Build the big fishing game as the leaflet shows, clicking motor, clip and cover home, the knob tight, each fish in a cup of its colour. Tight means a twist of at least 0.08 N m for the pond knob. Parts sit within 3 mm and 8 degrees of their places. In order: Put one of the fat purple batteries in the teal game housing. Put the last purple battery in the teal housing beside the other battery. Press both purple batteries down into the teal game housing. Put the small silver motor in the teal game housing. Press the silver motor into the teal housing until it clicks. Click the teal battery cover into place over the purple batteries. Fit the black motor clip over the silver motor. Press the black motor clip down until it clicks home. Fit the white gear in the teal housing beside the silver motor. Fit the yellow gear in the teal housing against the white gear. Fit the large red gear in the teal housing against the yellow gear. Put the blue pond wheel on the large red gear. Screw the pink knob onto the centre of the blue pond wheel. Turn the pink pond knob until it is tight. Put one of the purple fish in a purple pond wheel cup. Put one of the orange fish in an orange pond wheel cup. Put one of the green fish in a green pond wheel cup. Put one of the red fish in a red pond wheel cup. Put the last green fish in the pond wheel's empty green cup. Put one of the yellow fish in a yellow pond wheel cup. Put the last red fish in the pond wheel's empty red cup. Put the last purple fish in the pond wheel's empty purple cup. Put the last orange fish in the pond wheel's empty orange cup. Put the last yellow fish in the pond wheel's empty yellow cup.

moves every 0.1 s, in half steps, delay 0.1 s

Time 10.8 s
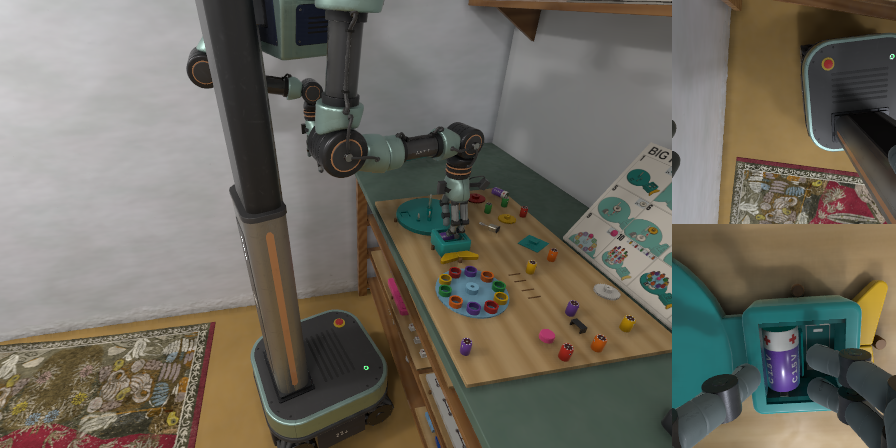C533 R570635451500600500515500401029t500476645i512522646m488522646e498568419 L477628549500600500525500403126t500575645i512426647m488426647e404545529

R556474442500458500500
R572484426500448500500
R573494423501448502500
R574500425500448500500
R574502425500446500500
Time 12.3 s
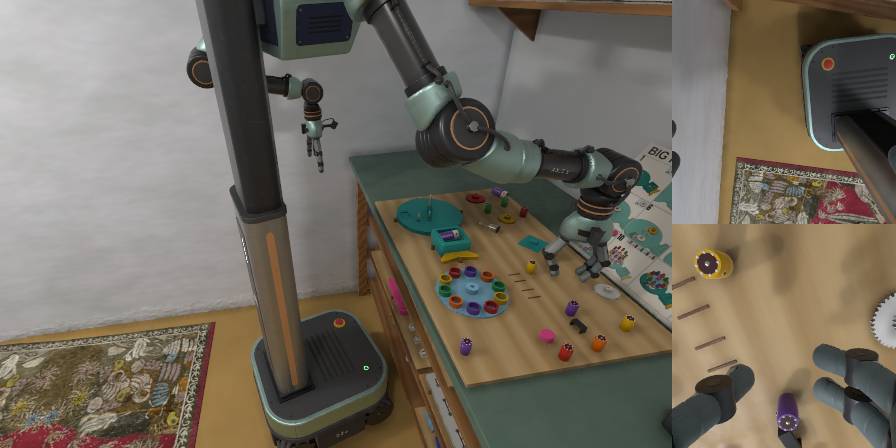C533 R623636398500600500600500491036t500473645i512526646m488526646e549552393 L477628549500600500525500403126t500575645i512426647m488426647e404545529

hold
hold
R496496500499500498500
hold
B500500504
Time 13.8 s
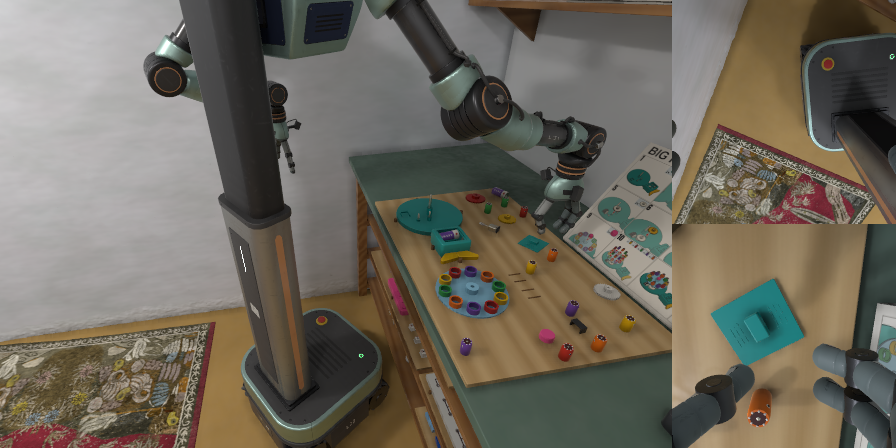C533 R632637450500600500597500525036t500473645i512526646m488526646e563552423 L444628547500600500555500416126t500575645i512426647m488426647e381545503

B499500511
B500500519
B501499536
B501499553
R498498504 B501499563
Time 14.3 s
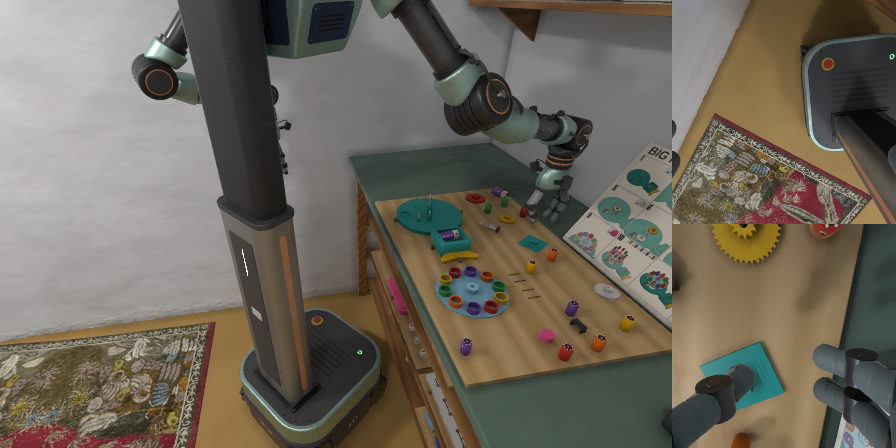C533 R634637465500600500594500534036t500473645i512526646m488526646e568552433 L438627544500600500562500422126t500575645i512426647m488426647e378545494

B501499568
B502499567
B501499561
B501499549
B500499533
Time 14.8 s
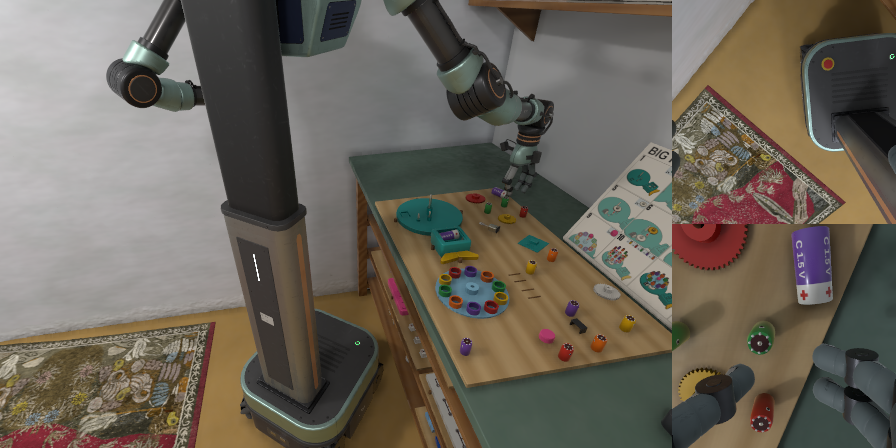C533 R630637505500600500584500555036t500473645i512526646m488526646e574552457 L421628537500600500579500438126t500575645i512426647m488426647e375545475

B500499515
hold
hold
hold
hold
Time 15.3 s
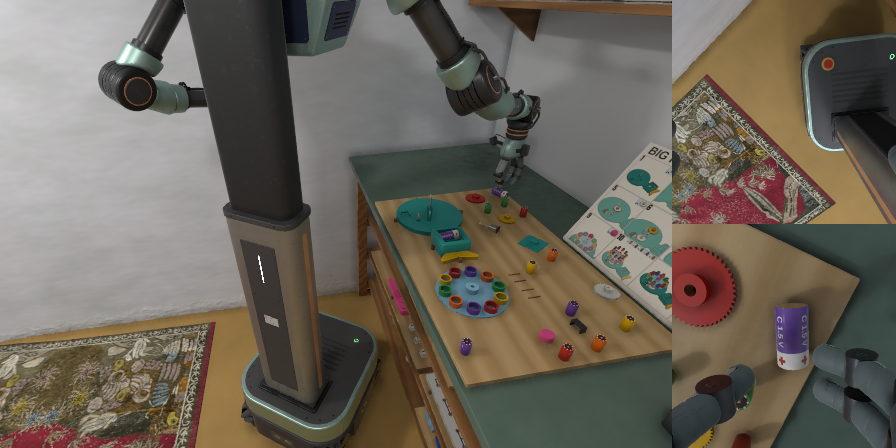C533 R629637511500600500581500558036t500473645i512526646m488526646e574552460 L419628534500600500581500441126t500575645i512426647m488426647e375545473

hold
R498510513
R497524523500502500500
R496528521
R496526509
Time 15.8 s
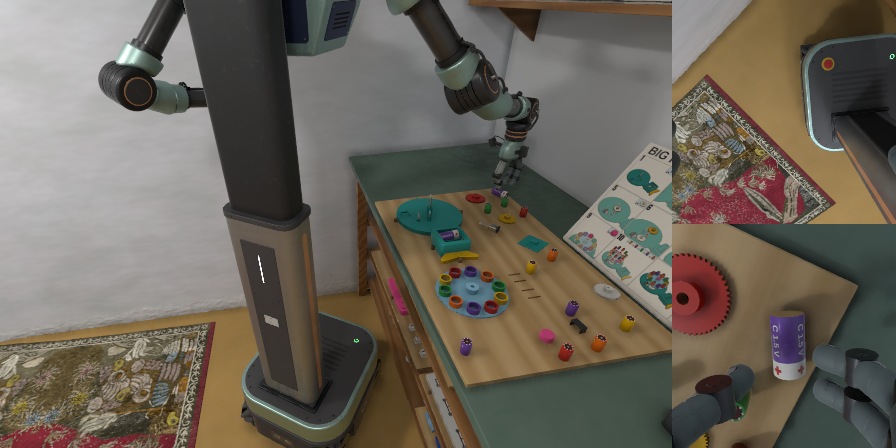C533 R629640514499600500582500557036t500473645i512526646m488526646e573552466 L419628535500600500581500441126t500575645i512426647m488426647e375545473

R498522501
R499520498t500503500i500496500m500496500
R498514497t500511500i500489500m500489500
R499508498m500489500
Rt500503499i500497499m500498499
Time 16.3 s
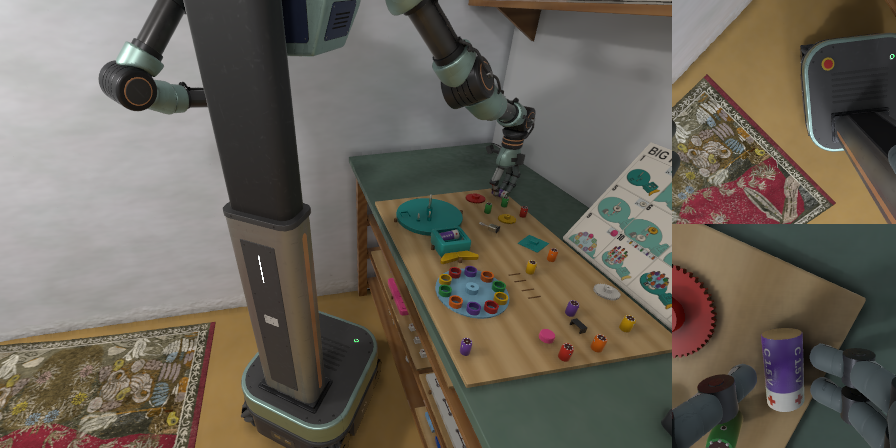C533 R629646515499600500582500557029t500476645i512522647m488522647e573551470 L419628535500600500581500441126t500575645i512426647m488426647e375545473

Rt500510496i500493497m500493497
Rt500520491i500486494m500486494
Rt500524489i500482493m500481493
Ri500482493
Rt500523489i500481493m500481493
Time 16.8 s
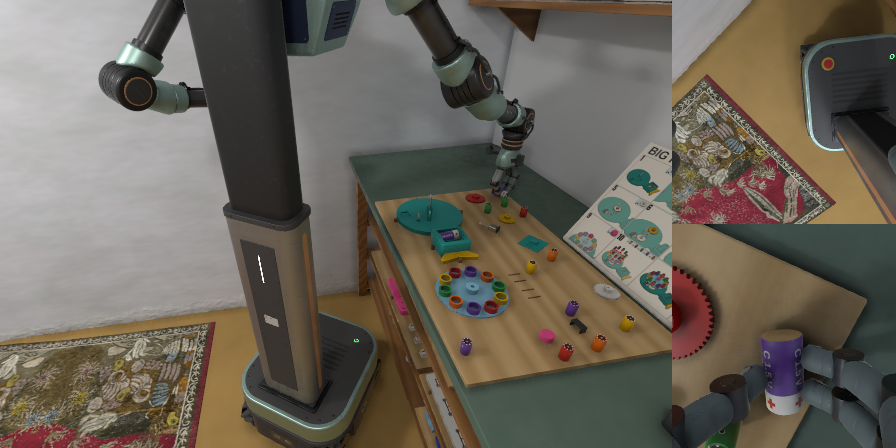C533 R629646515500600500582500557018t500482644i512517646m488517646e573551471 L419628535500600500581500441126t500575645i512426647m488426647e375545473

R499496498
R499478498
R497458495500504500500
R480450477500526500500
R458454455500552500500
R443466438500568500500
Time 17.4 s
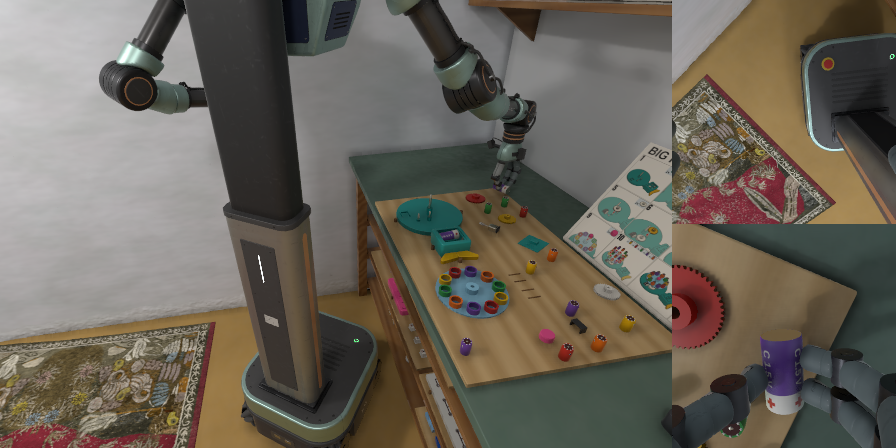C533 R626639512500600500588500547018t500482644i512517646m488517646e572554456 L419628535500600500581500441126t500575645i512426647m488426647e375545473

R437478430500572500500
R431486425501576502500
R430488427501576502500
R433490428500576500500
R432488426500578500500
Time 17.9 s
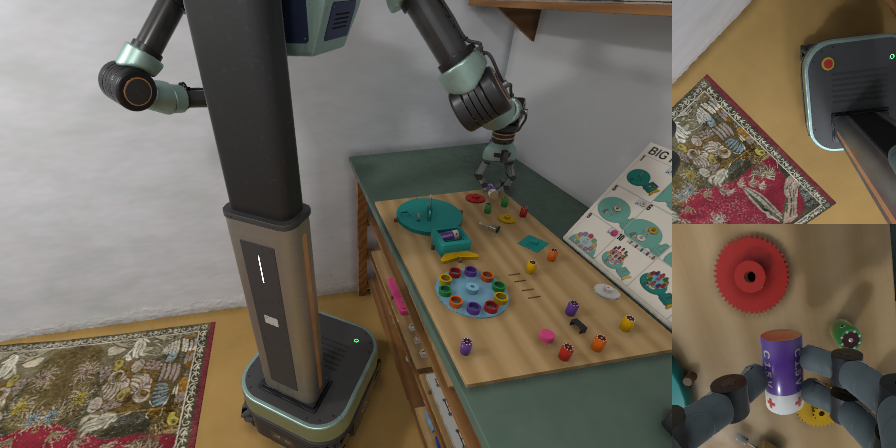C533 R609634494500600500598500483018t500482644i512517646m488517646e569549427 L419628534500600500581500441126t500575645i512426647m488426647e375545473

R433488428501576502500
R432488426501576502500
R433490428500576500500
R432494426500578500500
R434504430501576502500
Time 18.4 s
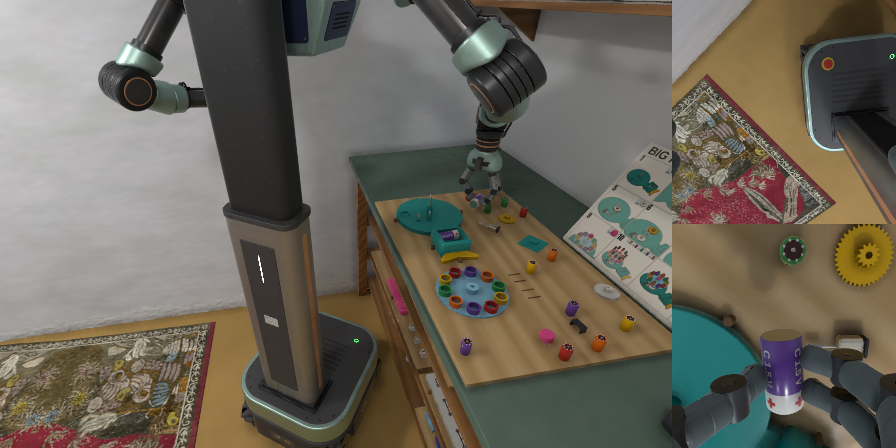C533 R592631474501600500565499424018t500482644i512517646m488517646e570532407 L419627534500600500581500441126t500575645i512426647m488426647e375545473

R433514428499578503500
R453514451499554503500
R479506480500524500500
R496500498500506500500
hold
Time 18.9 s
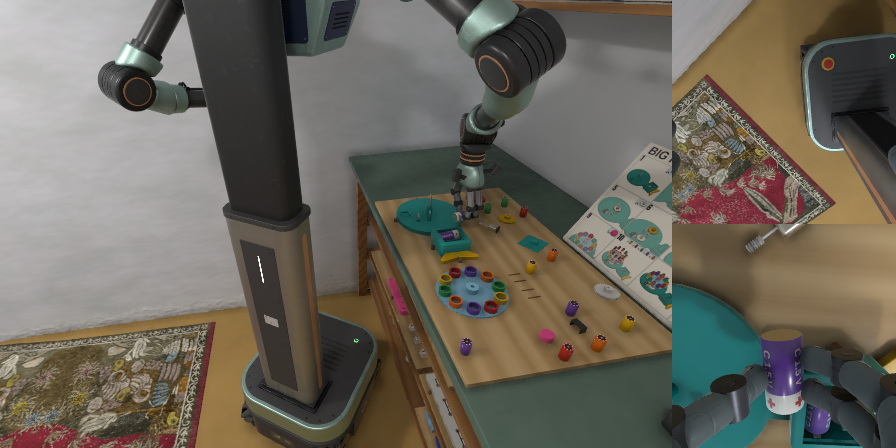C533 R581634462500600500525500403018t500482644i512517646m488517646e568526401 L419627534500600500581500441126t500575645i512426647m488426647e375545473

hold
B495502493
B485508479
B476513465
B474514463
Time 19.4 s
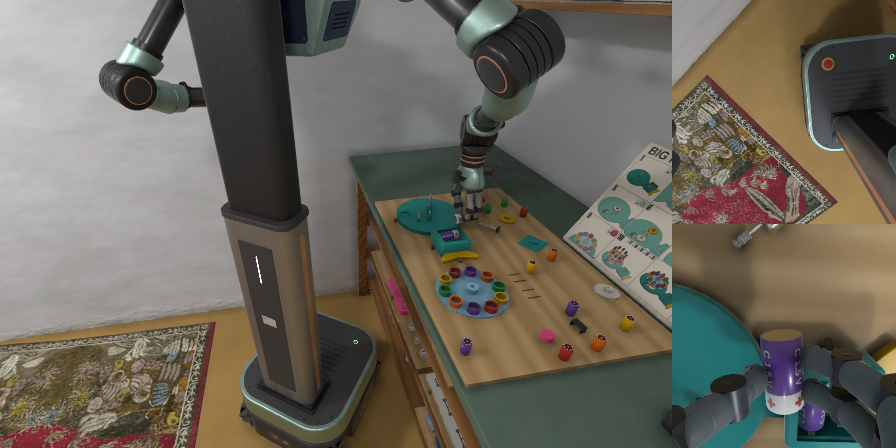C533 R578634456499600500521500402018t500482644i512517646m488517646e560526392 L419628535500600500579500438126t500575645i512426647m488426647e371545474

B481510473
hold
hold
hold
hold
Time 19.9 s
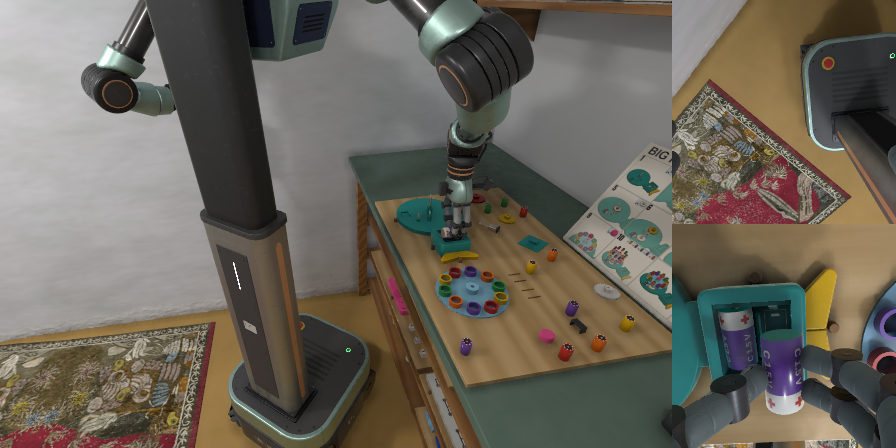C533 R569633444500600500515500401018t500482644i512517646m488517646e551527385 L416628532500600500575500433126t500575645i512426647m488426647e367545476

hold
hold
hold
hold
hold
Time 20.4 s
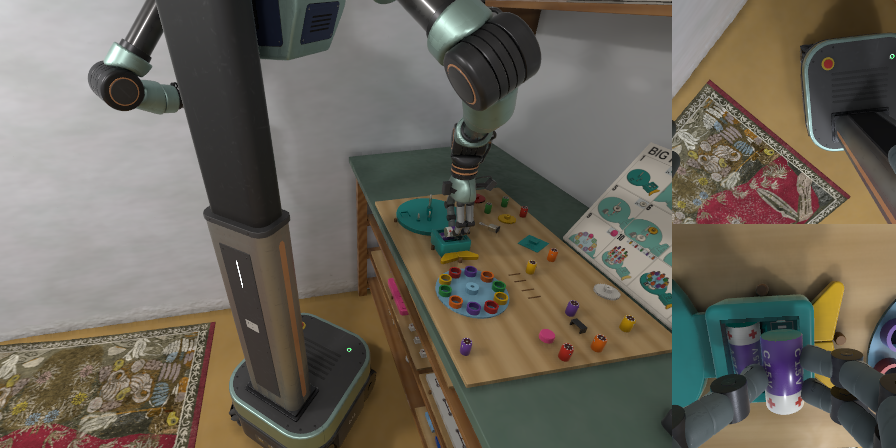C533 R570633444500600500515500401018t500482644i512517646m488517646e552526384 L416627532500600500575500434126t500575645i512426647m488426647e367545475

hold
hold
R500498500
hold
hold
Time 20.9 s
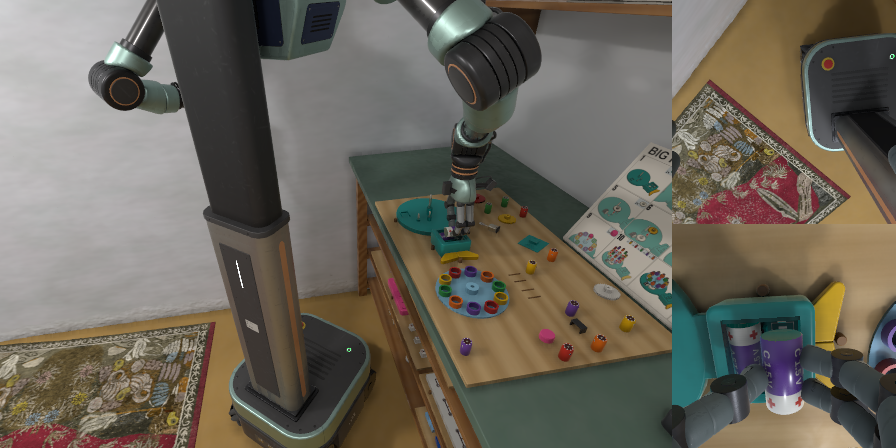C533 R571634444500600500515500401018t500482644i512517646m488517646e552526384 L417627532500600500575500434126t500575645i512426647m488426647e367545475

hold
hold
hold
hold
hold
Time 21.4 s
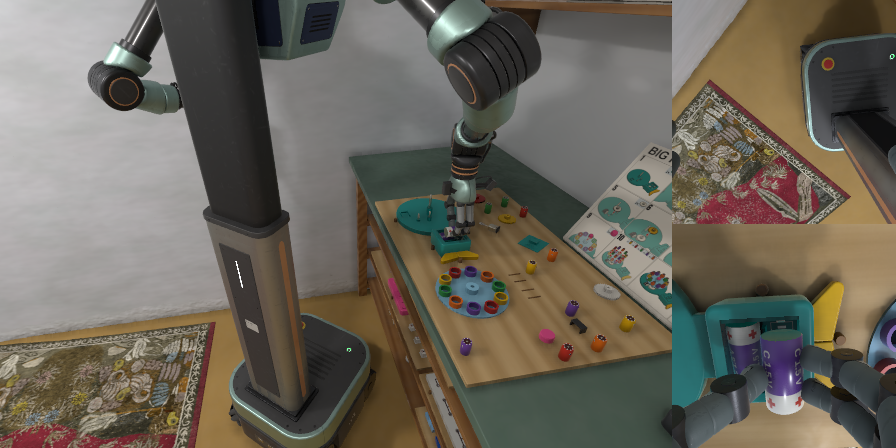C533 R570634444500600500515500401018t500482644i512517646m488517646e552526384 L417627532500600500575500434126t500575645i512426647m488426647e367545475

hold
R498498501
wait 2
R498504501
R500512500
R501518502
R501522502t500517493i500485494m500486494
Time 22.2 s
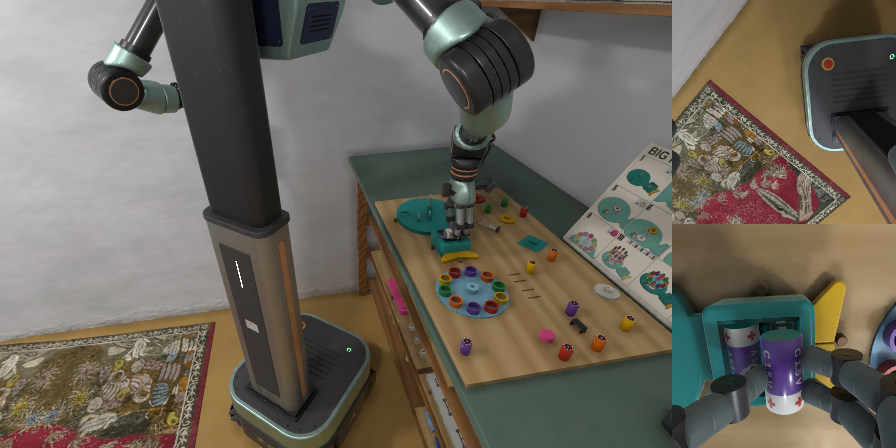C533 R571636444500600500515500401018t500482644i512517646m488517646e549529385 L417627532500600500575500434126t500575645i512426647m488426647e367545475

R498514501t500506498i500495498m500495498
Rt500499500i500501500m500501500
R498496501t500498500i500502500m500502500
R498494501t500498500i500502500m500502500
Ri500503500m500503500
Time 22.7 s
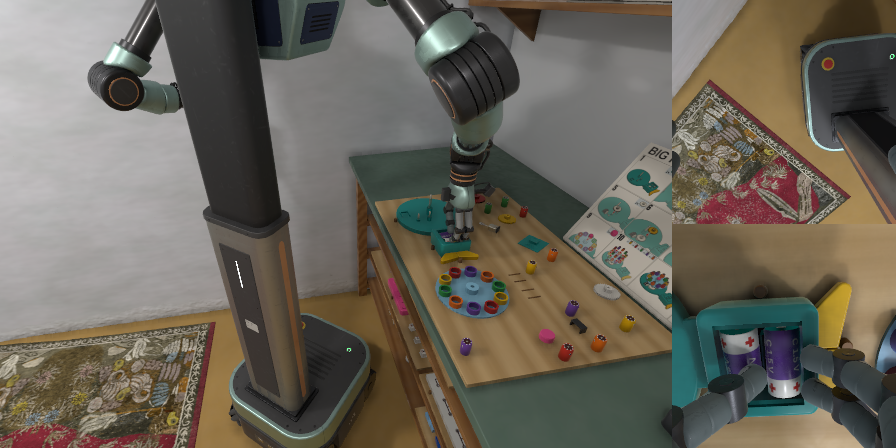C533 R570638444500600500515500401022t500480644i512519646m488519646e547531385 L417628532500600500575500434126t500575645i512426647m488426647e367545475

Rt500498500i500503500m500503500
Rt500498501
Rt500498501i500502501
Rt500502501i500497501m500497501
R500494504t500504500i500496500
R499492510t500505500i500495500m500496500
R498496517t500503499i500497499m500498499
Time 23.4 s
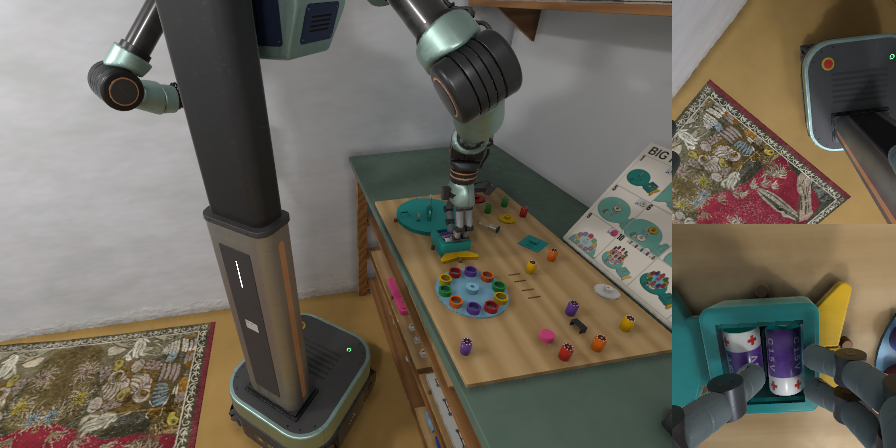C533 R570637445500600500515500401021t500481645i512518647m488519647e548531385 L417627532500600500575500434126t500575645i512426647m488426647e367545475

R497502523t500509497i500492498m500492498
R498504517t500503499i500498499m500497499
R498506508t500508497i500494498m500494498
R498512501t500496502i500502501m500502501
R497514499t500496502
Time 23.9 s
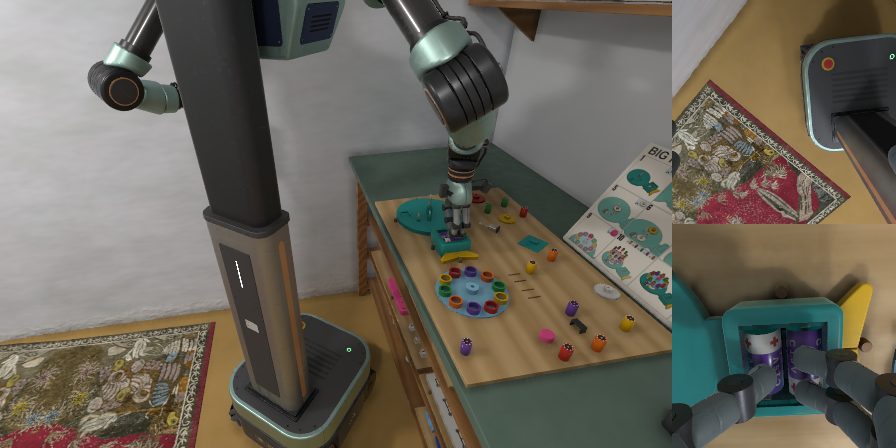C533 R570639448500600500515500401008t500488643i512513645m488513645e544536387 L417628532500600500575500434126t500575645i512426647m488426647e367545475

R500514500
R499518498t500495503m500504502
Rt500495503i500502501
R500514496498500501500t500493503
Rt500491504m500503502
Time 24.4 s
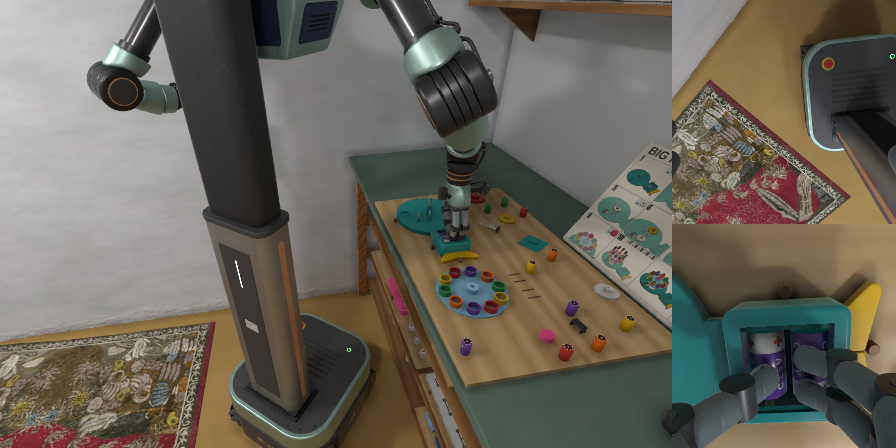C533 R570640449500600501516501401009t500488643i512514646m488514646e543538388 L416628532500600500575500434126t500575645i512426647m488426647e367545475

Rt500490504i500503502
R501510495t500489504i500504502m500504502
R501492495t500488505
R505472497498494501500t500484504i500509501m500509502
R521468509500458500500t500488501i500511501m500511501
R538472522500420500500t500497498i500506499m500506499
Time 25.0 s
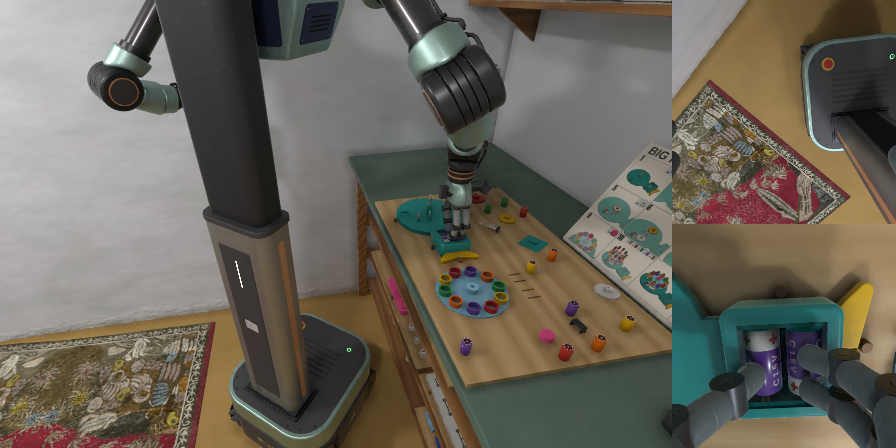C533 R570637448500600500517500401023t500477647i512518647m488518647e546535387 L417628532500600500575500434126t500575645i512426647m488426647e367545475

R552482530500402500500t500502498i500502499m500502499
R559486533500398500500
R560494532500398500500
R553502527500402500500t500501500
R549508525500402500500
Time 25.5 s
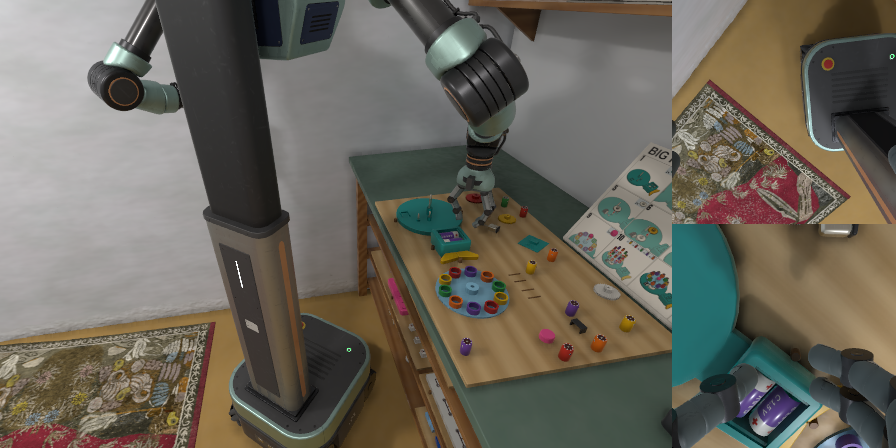C533 R585633456500600500588500452031t500475646i512523646m488523647e554537394 L417627532500600500575500434126t500575645i512426647m488426647e367545475

R550508526500400500500
R553510527501400497500
R557512530501402497500
R553514527500408500500
R545512525500414500500
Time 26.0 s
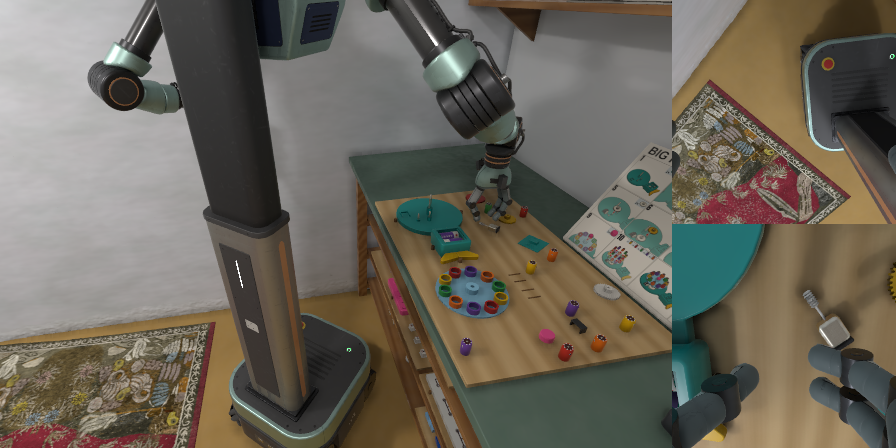C533 R599636463500600500593500537031t500476646i512523646m488523647e555546406 L417627532500600500575500434126t500575645i512426647m488426647e367545475

R532510519499432498500
R518504511499456498500
R506500503500478500500
hold
R500500500
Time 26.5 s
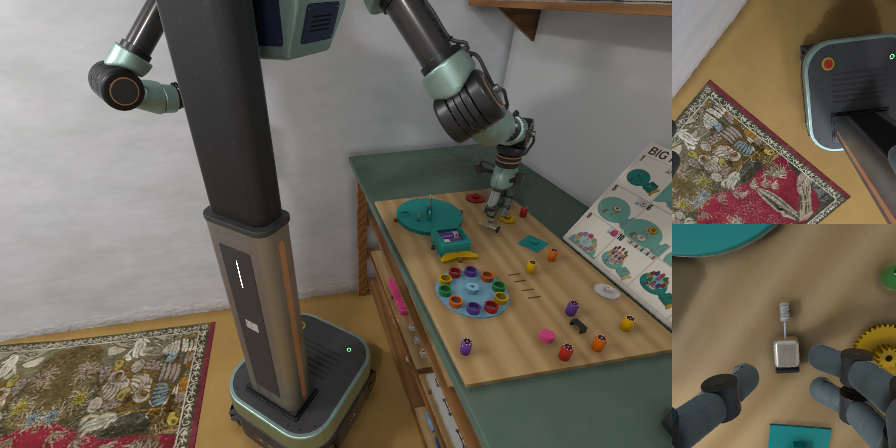C533 R605638466499600500568501573031t500476646i512523646m488523647e556549412 L417628532500600500575500434126t500575645i512426647m488426647e367545475

hold
hold
R500512500
R502534499501500497500
R502542499
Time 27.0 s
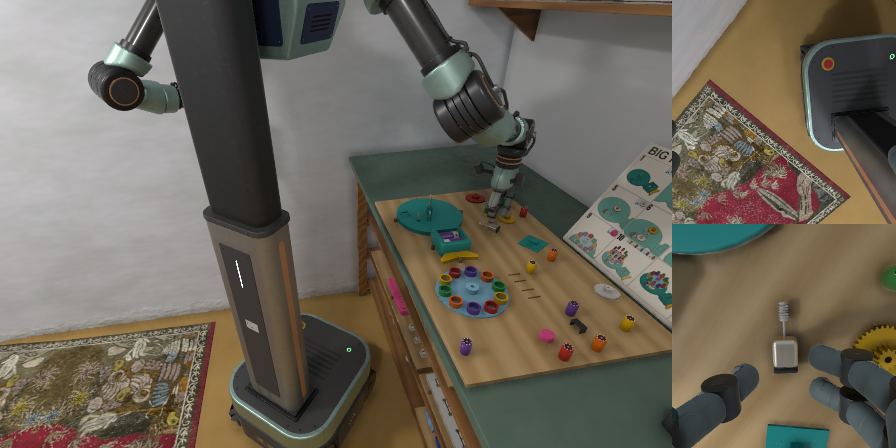C533 R605639466499600500568500573031t500476646i512523646m488523647e556549413 L417627532500600500575500434126t500575645i512426647m488426647e367545475

R500536500t500501500m500499500
R500522500t500505500i500491500m500495500
R500510500t500505500
R500504500t500505500i500495500m500495500
Rt500505500i500496500m500494500
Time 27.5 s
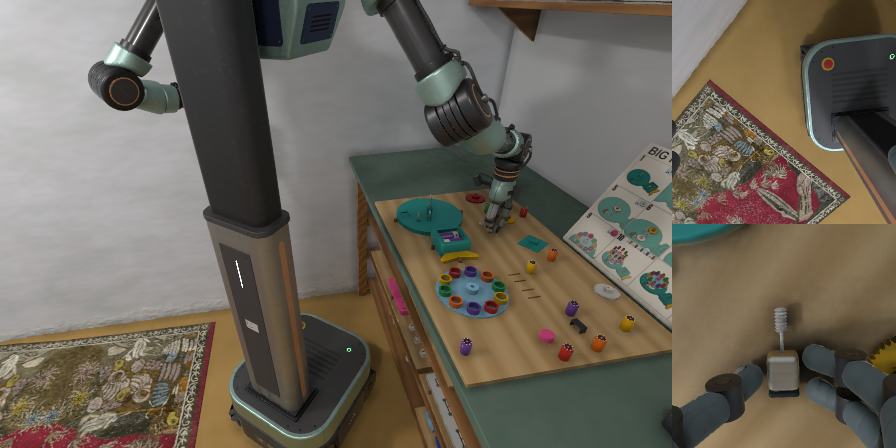C533 R606647466500600500568500573021t500480646i512516647m488520647e554553418 L417628532500600500575500434126t500575645i512426647m488426647e367545475

Rt500501500m500495500
R497498499t500507497i500494498m500495498
Rt500514494i500489496m500491496
Rt500519491i500486494m500488494
hold
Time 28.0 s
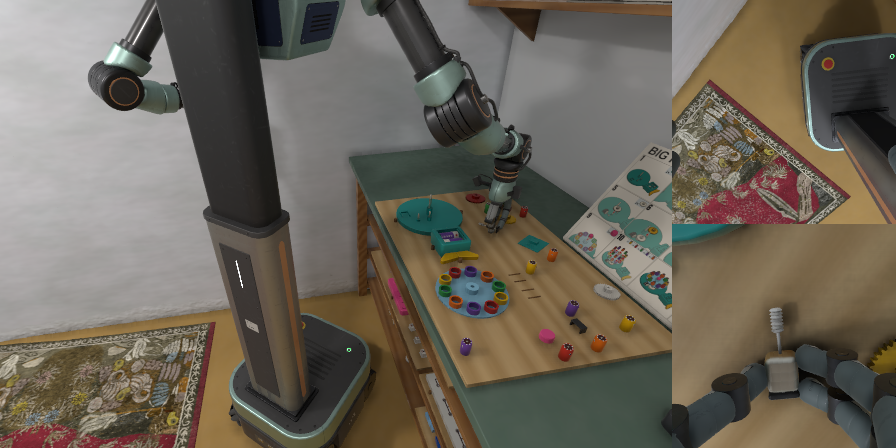C533 R606648466501600500568499573015t500483645i512515646m488516646e553553418 L417628532500600500575500434126t500575645i512426647m488426647e367545475

R500484500t500518492i500485494m500487495
R500464500
R478452506500476500500
R443452517500438500500
R419454524500410500500
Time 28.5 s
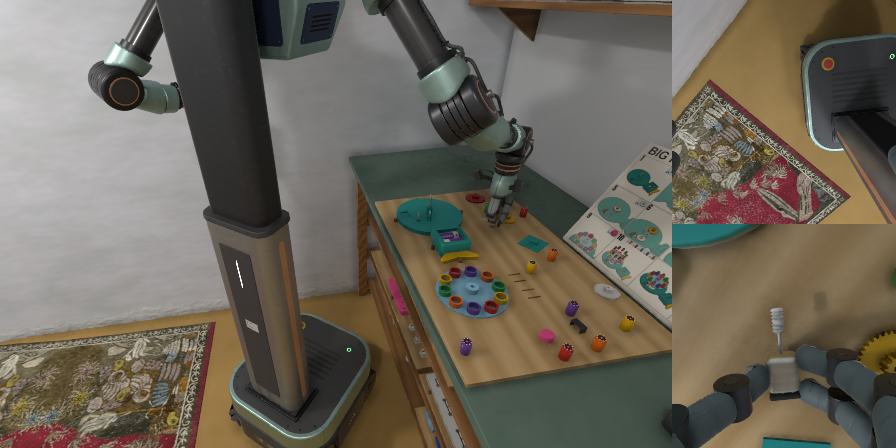C533 R603641467501600500559499581015t500484644i512515646m488516646e553550411 L417628532500600500575500434126t500575645i512426647m488426647e367545475

R414456527498402501500
R414454527498400501500
R415456529501402502500
R413460530501400502500
R414468527498402501500
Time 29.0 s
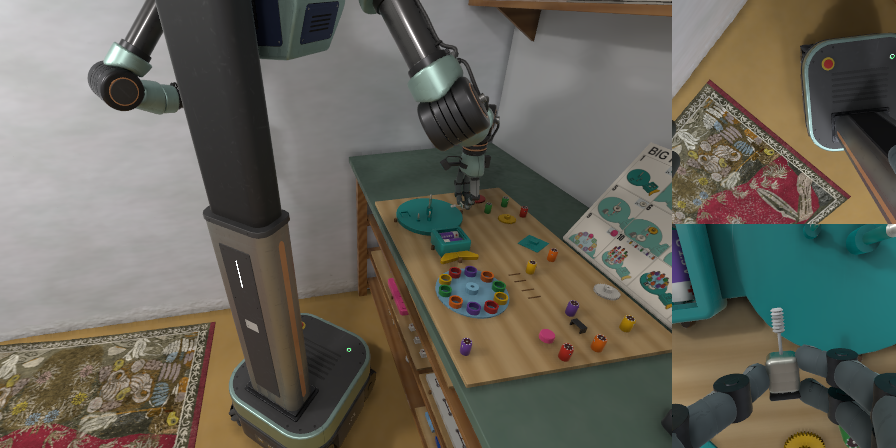C533 R581629474501600501475499597014t500484644i512515646m488516646e545551405 L417628532500600500575500434126t500575645i512426647m488426647e367545475

R410478529498400501500
R408490528500402500500
R406500529500402500500
R407504531500404500500
R421518527498408501500
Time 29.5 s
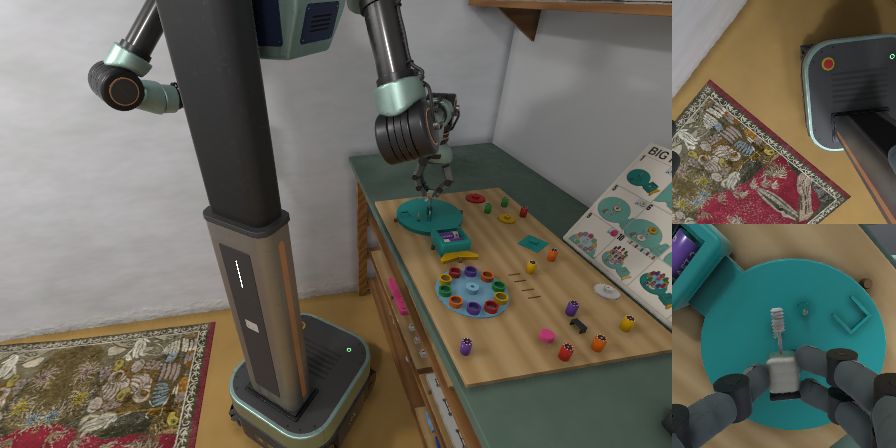C533 R560626480500600501413500550014t500484644i512515646m488516646e526559409 L417628532500600500575500434126t500575645i512426647m488426647e367545475

R446538518498418501500
R467544510500436500500
R484530505500460500500
R492516502500478500500
Rt500517493i500484493
